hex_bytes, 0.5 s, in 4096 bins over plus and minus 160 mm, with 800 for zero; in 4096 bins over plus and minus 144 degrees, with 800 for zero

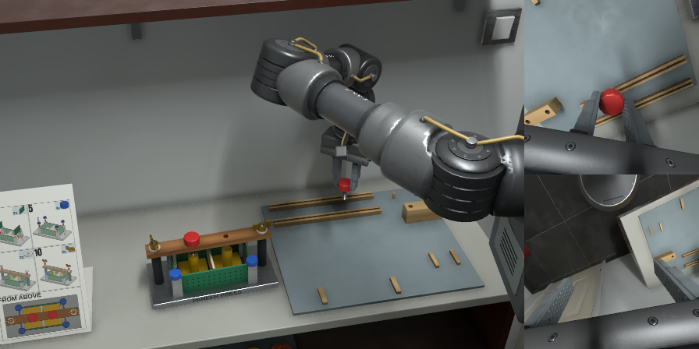R 604 616 1086, 0 100 0, -100 0 1, 110. L 180 920 1237, 0 100 0, -86 0 50, 31. Base. Camera 1066, 0 59 81, 100 1 0

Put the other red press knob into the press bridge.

800800800800800800000C84D297137FF7FE5CACEC800800800
